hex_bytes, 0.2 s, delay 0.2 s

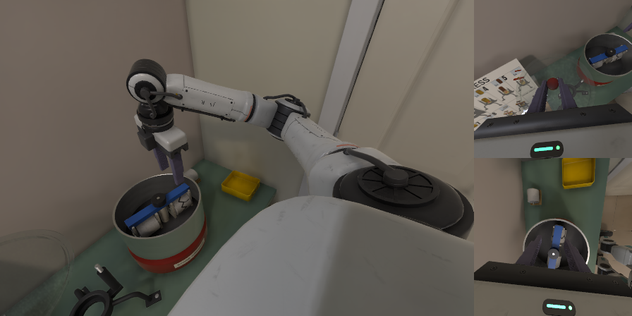R -181 352 405, -8 98 17, 75 17 -64, 59. L -363 281 88, -32 80 50, 84 -1 55, 28. Base. Camera 598, 0 60 80, 100 0 0

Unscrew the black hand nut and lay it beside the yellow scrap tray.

72783583C72F7CC9108A87FD7F9800800800800FFF800800800
